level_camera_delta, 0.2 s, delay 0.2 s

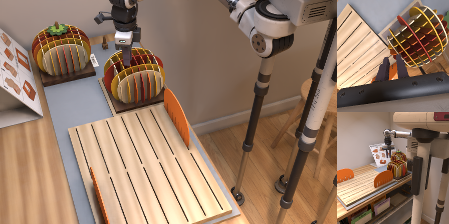R -126 789 1072, -1 100 1, 9 -1 100, 18. Base. Camera 1016, 0 69 72, 100 -1 0

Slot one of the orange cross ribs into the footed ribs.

R538517491500539499500 B500500500
